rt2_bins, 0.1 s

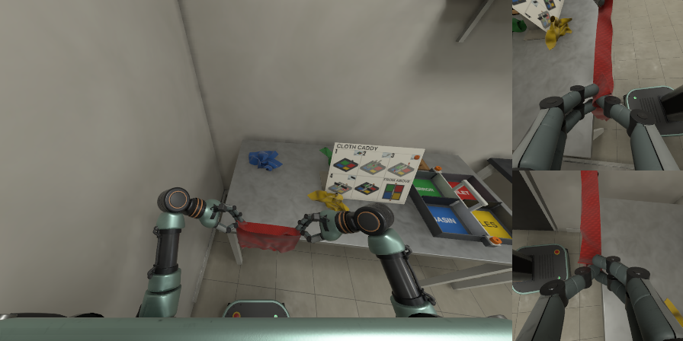R 369 -160 1028, 21 56 -80, 98 -12 18, 0, tips 0 -5 146, 12 1 147, -12 2 147. L 395 66 1028, 5 -70 -71, -98 11 -18, 0, tips 0 6 146, 12 -7 147, -12 -7 148. Base. Head 0 49. Camera 129 -1 1610, 66 0 -75, 0 -100 0

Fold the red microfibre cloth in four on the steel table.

0 127 128 120 128 128 128 255 128 128 128 128 128 128 128 128 128 127 128 120 128 129 127 255 128 128 128 128 128 128 128 128 128 128 128 128 128 128
